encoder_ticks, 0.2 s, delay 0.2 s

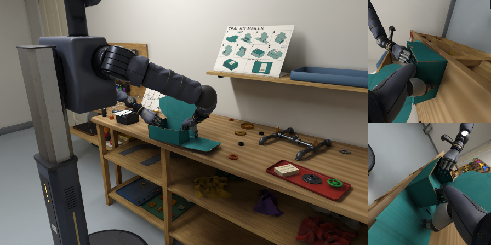R joints 61 37 -91 74 114 -37 -92, 563 -115 827, 30 10 -95, -16 99 5, 53, tips 14 13 124, 21 81 125, 4 81 125, -13 82 122, -27 84 109. L joints 57 47 -97 90 99 -11 -92, 540 135 821, 62 -10 -78, 16 99 0, 4, tips 17 -48 124, 20 -67 124, 4 -65 123, -12 -67 121, -28 -72 109. Torso joints 776. Base. Camera -461 -1004 1381, 70 64 -33, 67 -74 -1
2742,2467,1010,2890,3350,1629,1005,53,14,13,124,21,81,125,4,81,125,-13,82,122,-27,84,109,2699,2583,939,3077,3171,1928,1002,4,17,-48,124,20,-67,124,4,-65,123,-12,-67,121,-28,-72,109,776,0,0,2048

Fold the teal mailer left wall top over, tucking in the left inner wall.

2740,2474,1007,2903,3343,1636,1014,53,13,13,124,21,81,125,4,81,125,-13,82,122,-28,84,109,2690,2582,937,3084,3165,1941,993,0,20,-80,105,20,-55,120,4,-62,122,-12,-68,121,-28,-73,109,775,0,0,2048
